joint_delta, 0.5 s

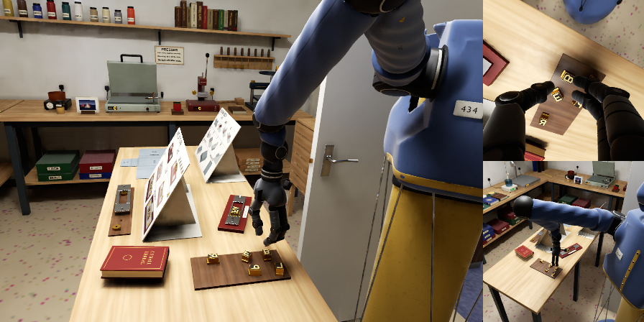R joints 110 5 129 138 49 -15 80, 378 -515 86, 4 0 -100, 52 85 2, 32, tips 0 -28 177, 15 26 178, -15 27 178. Torso joints 818. Base. Camera 1184 -283 624, -87 -35 -35, -39 92 6

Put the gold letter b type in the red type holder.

R486496525488493506560501t500500500i500499499m500500500 B500500500
